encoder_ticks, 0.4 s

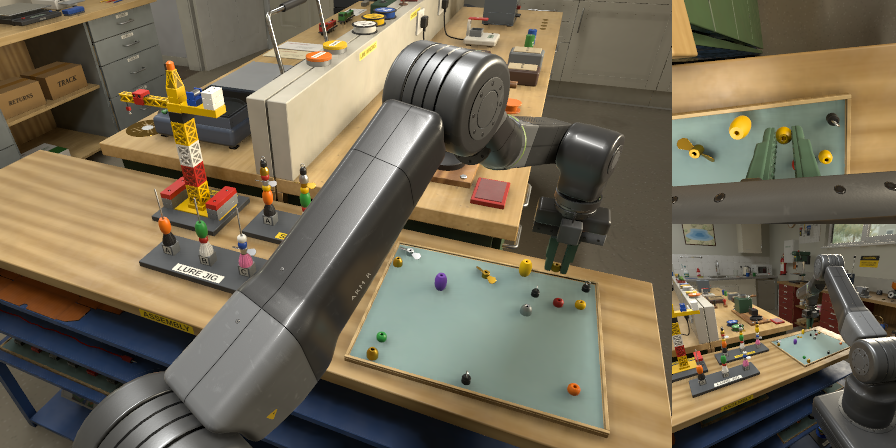R joints 8 66 42 0 71 -21, 747 -159 53, 0 0 -100, 23 -97 0, 15. Torso joints 462. Base. Camera -19 -256 624, 64 50 -58, 60 -80 -3
2136,2802,2530,2051,2857,1805,15,462,0,0,2048

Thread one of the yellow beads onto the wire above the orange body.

2063,2694,2688,2050,2808,1876,10,462,0,0,2048
